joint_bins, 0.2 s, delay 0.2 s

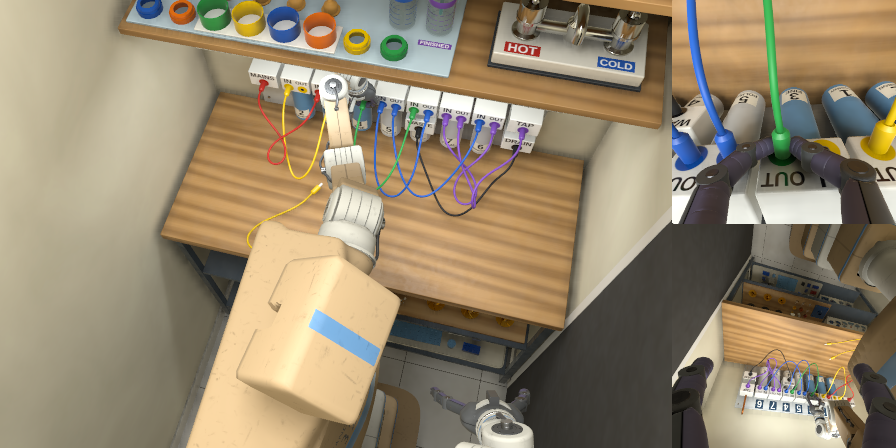R joints 119 12 -81 100 -66 33 4, 297 38 536, -10 47 -87, -98 -21 0, 126, tips 0 -74 146, 0 74 147. L joints -17 40 118 58 -45 -81 -68, -90 817 206, 2 32 -95, -100 5 0, 9, tips 0 12 145, 0 -14 147. Torso joints 752. Base. Camera 170 -195 1622, -15 41 -90, 97 24 -6

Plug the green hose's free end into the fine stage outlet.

128 127 128 127 128 128 128 255 128 128 128 128 128 128 137 126 137 144 116 112 130 39 128 130 128 128 126 128 128 128 128 128
